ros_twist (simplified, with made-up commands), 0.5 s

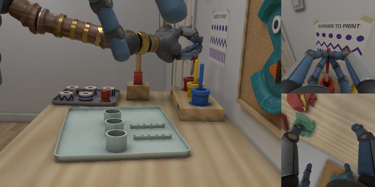R 659 -337 270, 33 -17 -93, 18 98 -11, 195, tips 0 -110 179, 109 0 179, 0 109 179, -109 0 179. L 727 531 214, 72 69 -2, 50 -50 70, 11, tips 0 15 176, 13 0 175, 2 -15 176, -15 1 176. Base. Camera 800 -608 296, -23 94 -24, 97 24 2

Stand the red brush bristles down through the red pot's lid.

right_twist: {linear: {x: 0.000, y: 0.000, z: 0.000}, angular: {x: 0.00, y: 0.00, z: 0.00}}
right_gripper: {position: 0.195}
right_thumb: {thumb_x: 0.000, thumb_y: 0.000, thumb_z: 0.000}
right_index: {index_x: 0.000, index_y: 0.000, index_z: 0.000}
right_middle: {middle_x: 0.000, middle_y: 0.000, middle_z: 0.000}
right_ring: {ring_x: 0.000, ring_y: 0.000, ring_z: 0.000}
left_twist: {linear: {x: 0.001, y: 0.001, z: -0.077}, angular: {x: -0.01, y: 0.01, z: -0.06}}
left_gripper: {position: 0.008}
left_thumb: {thumb_x: 0.000, thumb_y: 0.000, thumb_z: 0.000}
left_index: {index_x: 0.000, index_y: 0.000, index_z: 0.000}
left_middle: {middle_x: 0.000, middle_y: 0.000, middle_z: 0.000}
left_ring: {ring_x: 0.000, ring_y: 0.000, ring_z: 0.000}
cmd_vel: {linear: {x: 0.000, y: 0.000}, angular: {z: 0.000}}
